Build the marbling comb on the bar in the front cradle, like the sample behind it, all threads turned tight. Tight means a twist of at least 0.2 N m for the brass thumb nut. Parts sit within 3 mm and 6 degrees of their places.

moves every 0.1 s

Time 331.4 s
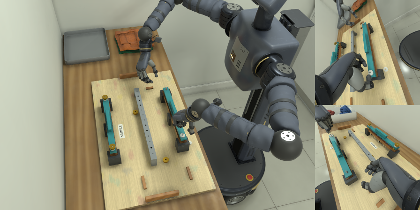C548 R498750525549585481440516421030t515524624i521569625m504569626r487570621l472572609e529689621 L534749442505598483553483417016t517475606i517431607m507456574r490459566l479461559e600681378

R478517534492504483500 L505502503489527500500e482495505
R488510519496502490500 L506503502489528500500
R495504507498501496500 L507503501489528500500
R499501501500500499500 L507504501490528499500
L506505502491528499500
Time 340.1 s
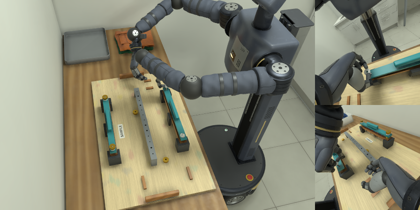C548 R490756537565570470441522423030t515524624i521569625m504569626r487570621l472572609e529696621 L515753512507599488408502460008t518470607i518439608m507455563r490457556l478458551e537696453

Li501504498m500500502r500500501l501501501
Lm500500503r500501502l501501502
L500500500t499499498i501505498r500501503
Lm500501502l500500502
hold
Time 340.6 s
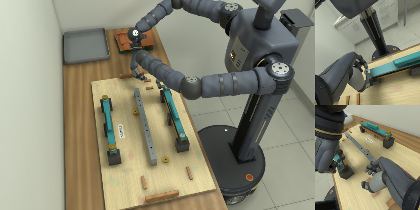C548 R490756537565570470441522423030t515524624i521569625m504569626r487570621l472572609e529695621 L515755512507599488408502460008t517470607i518439609m507455566r490458559l478459553e537696453

hold
L501500500499500500500
L501500499498500500500
L500501499
L500502500
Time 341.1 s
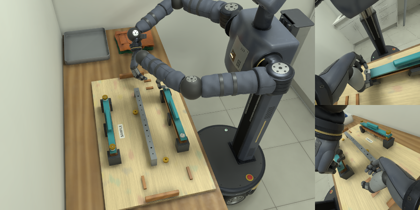C548 R490756537565570470441522423030t515524624i521569625m504569626r487570621l472572609e529695621 L515755512507599486408501460007t517470606i518439609m507456566r490458559l478459554e537696453

L500503500
L500504500t500498499
hold
hold
hold
